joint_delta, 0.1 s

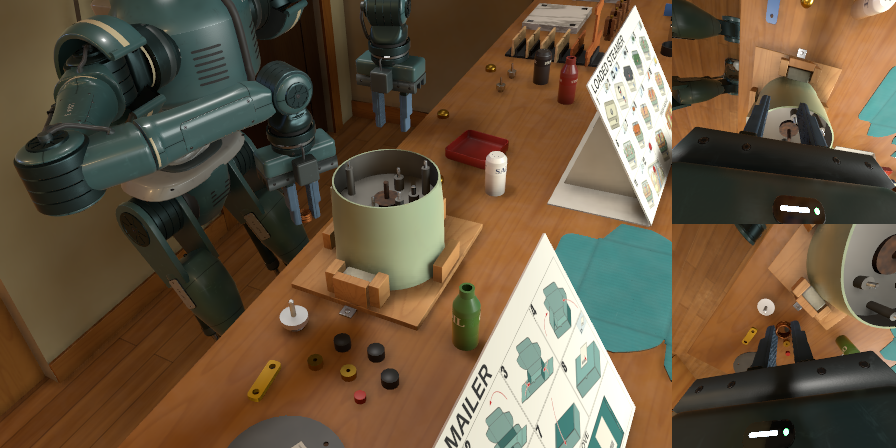R joints 94 54 -90 119 -86 91 -81, 391 -202 194, 0 1 -100, 55 84 1, 20. L joints 107 28 -101 107 -76 84 -14, 408 73 216, -1 1 -100, 100 0 -1, 38. Torso joints 394. Base. Camera 882 -836 761, -45 66 -60, 86 50 -10

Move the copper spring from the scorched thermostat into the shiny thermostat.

R449577462528433447482495 L492383516380516508499500 B500500500
